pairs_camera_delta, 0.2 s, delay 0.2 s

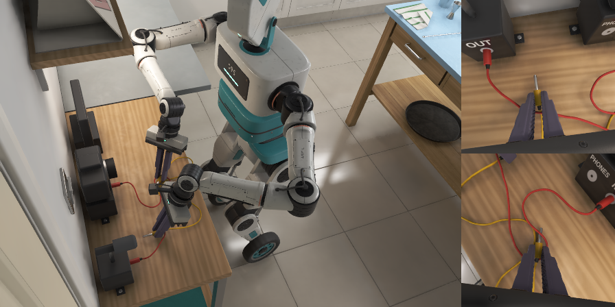R -237 75 1412, -22 84 50, -92 -34 17, 12. L -223 238 1274, -45 67 60, -35 -74 57, 12. Base. Camera 2061, 8 -63 -77

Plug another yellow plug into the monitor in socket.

R: position x=+13 y=-28 z=+12 rotation rx=+0.2 ry=+0.1 rz=-0.1 grip=-12 | L: position x=-2 y=-21 z=-8 rotation rx=+0.1 ry=+0.1 rz=-0.1 grip=-12
